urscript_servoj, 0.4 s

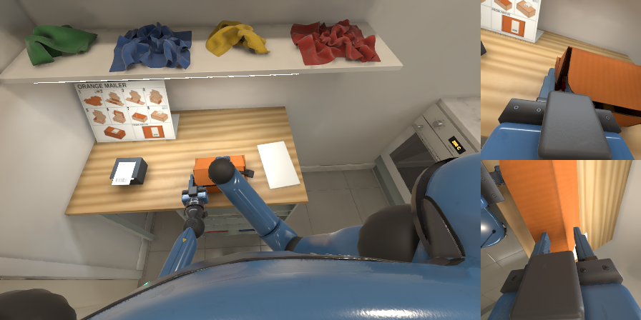R joints -35 2 117 -20 -96 -54, 476 -33 175, 49 -7 -87, 86 -11 50, 49. L joints -27 -18 96 -87 -21 94, 503 92 104, 97 -9 -21, -8 -100 5, 24. Torso joints 823. Base. Camera 98 -15 854, 51 -11 -85, -21 -98 0
servoj([-0.6074, 0.0436, 2.0382, -0.3469, -1.6784, -0.9383]) # right
rq_move(122) # right
servoj([-0.4689, -0.3060, 1.6750, -1.5186, -0.3708, 1.6493]) # left
rq_move(190) # left
set_torso([0.823])
set_base([0.000, 0.000, 0.0000])

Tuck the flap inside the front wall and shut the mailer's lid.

servoj([-0.6051, 0.0441, 2.0363, -0.3451, -1.6760, -0.9388]) # right
servoj([-0.4294, -0.4106, 1.8916, -0.7500, -0.4452, 0.8542]) # left
